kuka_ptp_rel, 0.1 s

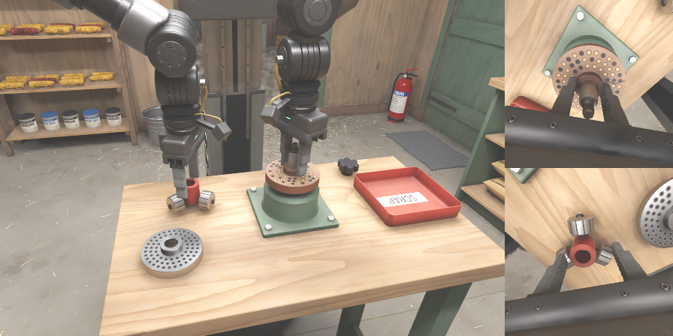R joints 87 27 -124 112 -57 -16 106, 424 -217 66, 0 0 -100, 90 -43 0, 68. L joints 90 -5 -117 84 -63 2 110, 485 -9 113, 0 0 -100, -94 -34 0, 37. Torso joints 852. Base. Camera 1030 -253 462, -82 24 -52, 27 96 1

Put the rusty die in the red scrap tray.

R: PTP_REL {A1 0.98, A2 0.10, A3 -0.23, A4 -3.94, A5 0.66, A6 3.08, A7 -3.49}
L: PTP_REL {A1 1.77, A2 0.50, A3 1.17, A4 1.20, A5 -1.05, A6 1.30, A7 0.59}
L: GRIP(0.0)
SET_torso({t1 2.3})
